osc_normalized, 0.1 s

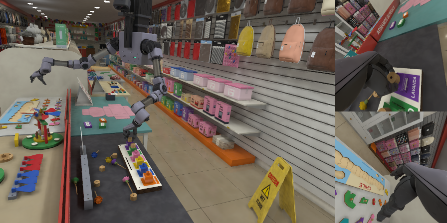R 542 -698 329, -35 -46 -82, 62 -77 16, 96, tips 15 -12 123, 26 105 124, 5 106 125, -16 106 122, -40 102 103. L 392 380 95, 1 2 -100, -22 97 1, 25, tips 15 -27 124, 22 -68 125, 5 -66 125, -12 -42 56, -28 -40 51. Base. Camera 1375 1458 745, -76 -59 -28, -63 77 8

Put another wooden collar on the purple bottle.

[0.000, 0.000, 0.000, 0.000, 0.000, 0.000, -1.00, 0.000, 0.000, 0.000, 0.000, 0.000, 0.000, 0.000, 0.000, 0.000, 0.000, 0.000, 0.000, 0.000, 0.000, 0.000, 0.000, -0.002, -0.001, 0.009, 0.006, -0.343, 0.78, 0.000, -0.006, -0.006, 0.000, 0.007, -0.006, 0.000, 0.000, 0.000, 0.000, 0.000, 0.000, 0.000, 0.000, 0.000, 0.000, 0.000, 0.000]
